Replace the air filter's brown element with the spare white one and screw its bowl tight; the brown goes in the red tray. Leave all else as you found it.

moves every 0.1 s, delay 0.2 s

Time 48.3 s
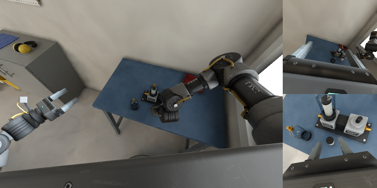C556 R521668336487579560598500522056e579580328 L415618328564507577576476439110e377625214

hold
R499507503
R498514506
R497521509
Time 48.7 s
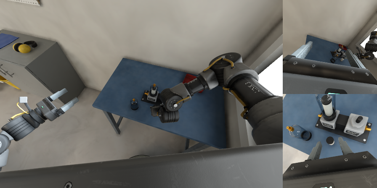C556 R521668336487579560598500522056e579580328 L415618328564507577576476439110e378625214

R497524511e496501500
R496526512e498508497
R496526512e501513495
R497521509e501513495
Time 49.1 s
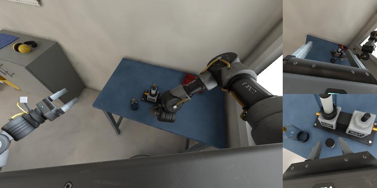C556 R520676340487579560598500521056e578581328 L415618328564507577576476439110e378625214

R498515507e501510496
R499508504e501504498
hold
hold
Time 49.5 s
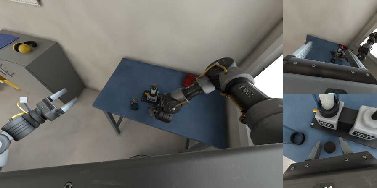C556 R519683343487579560598500522056e577585327 L415618328564507577576475439110e377625214

hold
hold
R500500500500500500460
R500500500500500500460
R500500499500500500460
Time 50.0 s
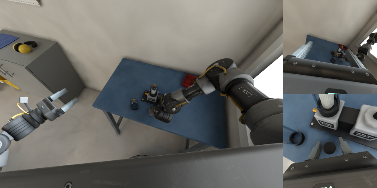C556 R519684343487579560598500522056e578586326 L415618328564507577576476439110e378625214

R500500499500500500460
hold
hold
R500495500500501500500e506502498
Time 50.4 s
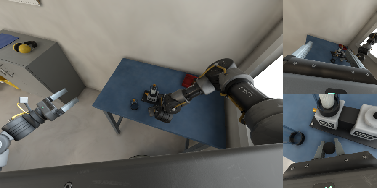C556 R519684343487579560598500522029e578586326 L415618328564507577576476439110e378625214

R501487500500502500500e515506495
R506476503500504500500e525506492
R514466508500507500500
R523460515500511500500
R530461520500516500500e514500497
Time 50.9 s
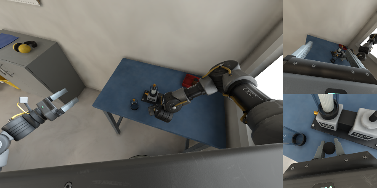C556 R520680343488579560598500519029e583587325 L415618328564507577576475439110e378625214

R536466523500518500500e504491502
R538469526501519499500e496476512
R539476526500518499500e496465514
R536483524500515499500e498461514
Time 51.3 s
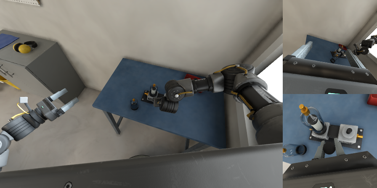C556 R530665350498579561600501502029e590586323 L415618328564507577576476439110e377625214

R530493518500511499500e501470509
R521500513500507499500e502481505
R512504507500504500500e501492501
R505504503500502500500e501497501
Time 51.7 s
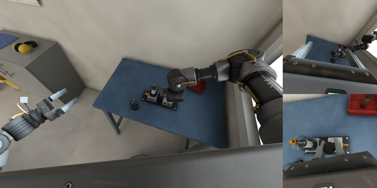C556 R543658358510579561599500483029e590574327 L415618328564507577576475439110e378625214

R501501501
hold
hold
R500503500
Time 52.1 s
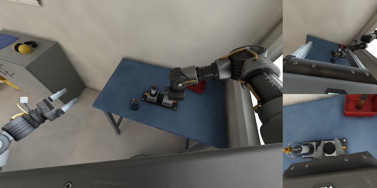C556 R546660360513579560598500479029e590572328 L415618328564507577576476439110e378625214

R500507501
R500510501
R500510501
R500510500
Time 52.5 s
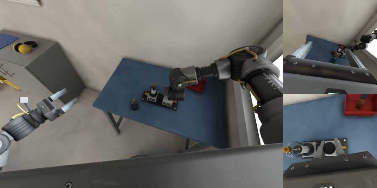C556 R546661360513579560598500479029e590573328 L415618328564507577576476439110e378625214

R500511500
R500512500
R500511500
R500507500
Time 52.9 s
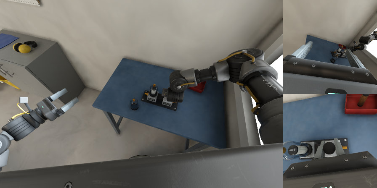C556 R546665360513579560598500479029e590575327 L415618328564507577576475439110e378625214

hold
hold
hold
R500503500500500500540
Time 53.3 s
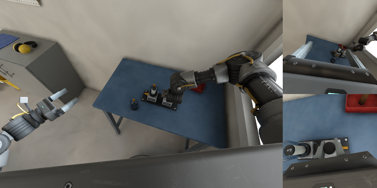C556 R546667361513579560598500479029e591577327 L415618328564507577576476439110e378625214

R500503500500500500540
R500502500500500500540
R500499500500500500528
R500499499
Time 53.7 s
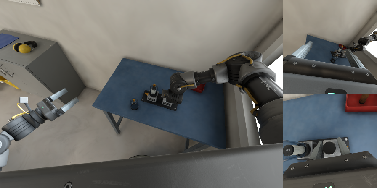C556 R546668361513579560598500479056e591577326 L415618328564507577576475439110e378625214

hold
R500499499
R500491496
R498482492
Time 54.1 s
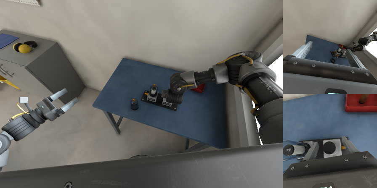C556 R546668360513579560598500479076e591577326 L415618328564507577576476439110e378625214

R497472490499499500500e494482507
R495466490496499500500e488466513
R491458491492497500500e483445516
R483455491488496501500e480434514
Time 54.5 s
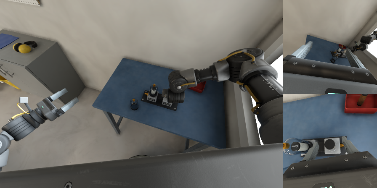C556 R545661357512579560598500480076e590574327 L415618328564507577576476439110e377625214

R471462491484494501500e478441510
R461476490482494501500
R451492490481493501500
R445504490481493501500
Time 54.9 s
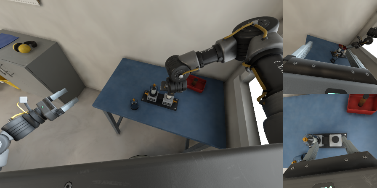C556 R536645354507589545599499487076e582550333 L415618328564507577576476439110e378625214

R441514491482493501500
R439519491483494501500
R437520491484494501500
R439520490485494501500
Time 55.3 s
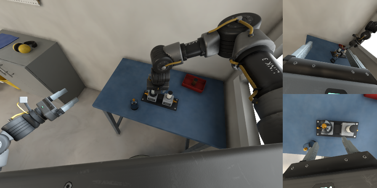C556 R514649350503597523600498496076e566553335 L415618328564507577576476439110e377625214

R444518491487494501500
R451516493489495502500e452513492
R463512495492497502500
R476507497495498501500
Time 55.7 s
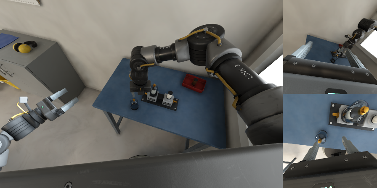C556 R493656347501600505600499504076e546560333 L415618328564507577576475439110e378625214

R489504498497499500500
R496501499
hold
hold
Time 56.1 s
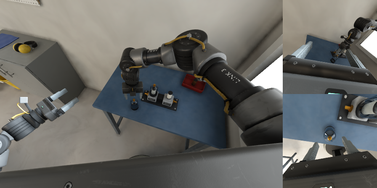C556 R486658346500600500600500506076e539562331 L415619328564507577576475439110e378625214

hold
R500507500500497500500
R500516500500494500500
R501528500500490500500
R500535500500489500500
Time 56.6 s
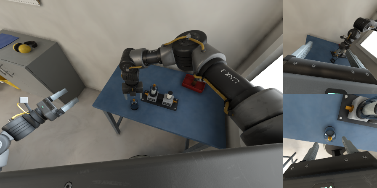C556 R486660346500600500600500508076e538562331 L415619328564507577576476439110e378625214

R501539500500488500500
R500537500501489500500
R500530500501492501500
R500521500501495501500
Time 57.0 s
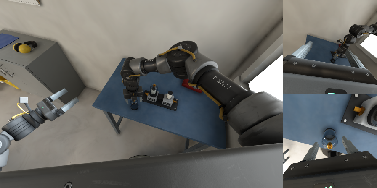C556 R486673346500600499598500522076e535569329 L415619328564507577576475439110e378625214

R500511500500497500500
hold
hold
hold
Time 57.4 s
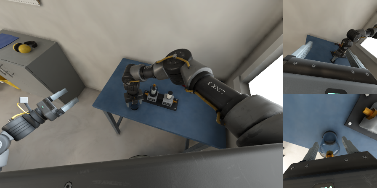C556 R486680346500600500596500529076e533575327 L415619328564507577576476439110e378625214

hold
R501499500500500500460
R501499500500500500460
R501500500500500500460
R500500500500500500460
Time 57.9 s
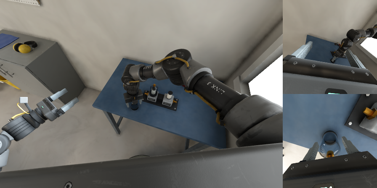C556 R486680346500600500596500529076e533575327 L415619328564507577576476439110e378625214

R500500500500500500460
R500500500500500500490
R500499500500499500490
R500498500500496500490
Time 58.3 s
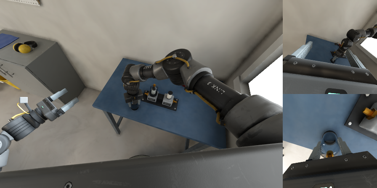C556 R486680346500600500596500529052e533575327 L415619328564507577576475439110e378625214

R500494500500491500500
R500490500500485500500
R502477500500483500500
R506460500500483500500
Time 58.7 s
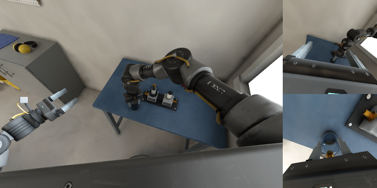C556 R486679346500600500593500536052e533575327 L415619328564507577576475439110e378625214

R512446502500484501500
R520442503500485500500
R527448504499485500500e531452511
R532455505499483500500
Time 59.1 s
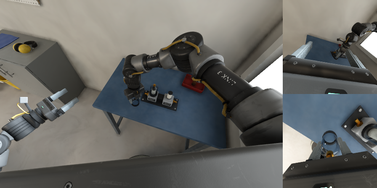C556 R489664347500600501583500556052e538563331 L415619328564507577576475439110e378625214

R538461506499482500500
R543464507499481500500
R549466508500482500500
R552468508500482500500
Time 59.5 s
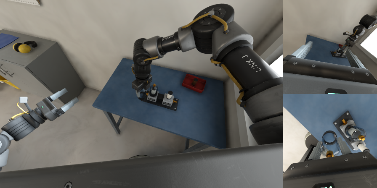C556 R501647349500600500569500573052e550546334 L415618328564507577576475439110e378625214

R552472507500482499500
R548479507499481499500
R547490508499481499500
R549503509499482500500e538492493
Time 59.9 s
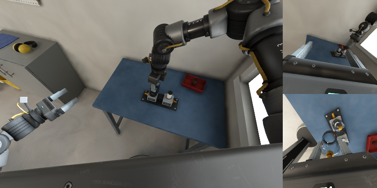C556 R522634352500600500546500589052e572532333 L415618328564507577576476439110e377625214

R548515508500483500500e537505494
R542524507500485500500e534519496
R531526504500489500500
R520522504500492500500
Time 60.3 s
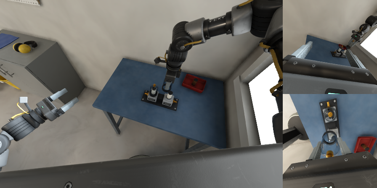C556 R540638355500600500525500597052e585534331 L415618328564507577576475439110e377625214

R509514501
R503506500501498499500
R500500500
hold
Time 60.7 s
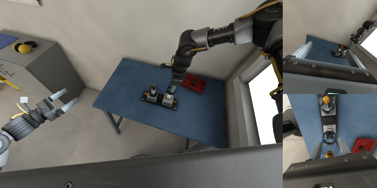C556 R545645355500600499518501598052e589539330 L415618328564507577576476439110e377625214

hold
R500504500500497501500
R500508500500493500500e501509501
R500515500500488500500e502519501
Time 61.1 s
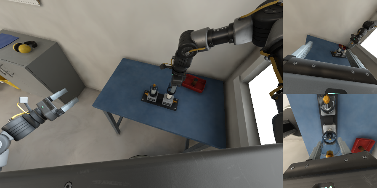C556 R545645356500600500517500599052e589539331 L415618328564507577576476439110e377625214

R500520500500484500500
R501525500500481500500
R500525500500480500500
R500523499500482500500e496517503
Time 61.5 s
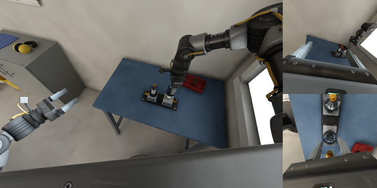C556 R545652356500600500498500600052e588545331 L415618328564507577576475439110e378625214

R500520500500485500500e499519500
R500516500500489500500e500518500
R500513500500493500500e498511500
R500510500e498507500
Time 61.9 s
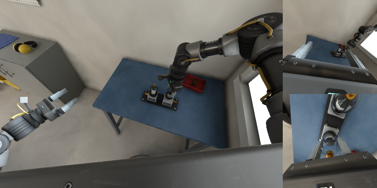C556 R545660356500600500477500597052e587552332 L415618328564507577576475439110e378625214

R500510500500500500500
R500507499500510500500
R500503500501521500500
R500502500501537500500
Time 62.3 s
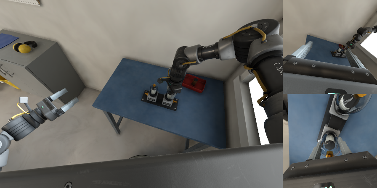C556 R545663356500600500475500597052e587554332 L415618328564507577576476439110e378625214

R500502500500549500500
R500502500501558500500
R500502501501560500500
R501502501501560500500
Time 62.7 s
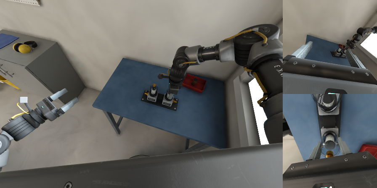C556 R545663355500600500524500597052e588557331 L415618328564507577576476439110e377625214

R501502501501560500500
R501502501500559500500
R501502501500559500500e502511498
R501502501500560500500e502507498
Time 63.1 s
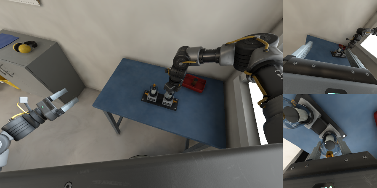C556 R545663355500600500585500553052e591563330 L415618328564507577576476439110e378625214

R501502501500561500500
R501502501500561500500
R501502501500560500500
R501502501500560500500e502511497
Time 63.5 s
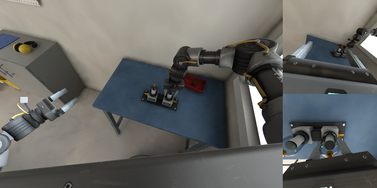C556 R545664356500600500598500478052e592566329 L415619328564507577576476439110e378625214

R501502501500559500500
R501502501500560500500e501508498
R501502501500560500500e501503499
R502502501500560500500
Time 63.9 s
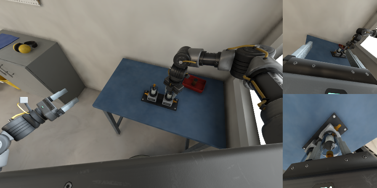C556 R545664356500600500555500417052e593570328 L415619328564507577576476439110e378625214

R502502501500560500500e499503500
R502502500500560500500e499498501
R502502500500561500500
R501502500500560500500e499498501
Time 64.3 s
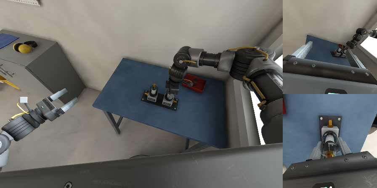C556 R545664356500600500482500402052e594572327 L415618328564507577576475439110e378625214

R501502500500560500500e500500500
R501502500500560500500
R501502500500556500500e500501500
R501502500500538500500
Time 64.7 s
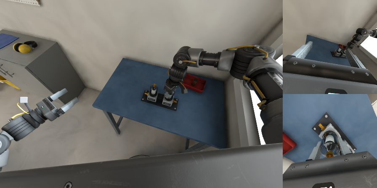C556 R545664356500600500413500451052e593571327 L415618328564507577576475439110e378625214

R501502500500519500500
hold
hold
hold
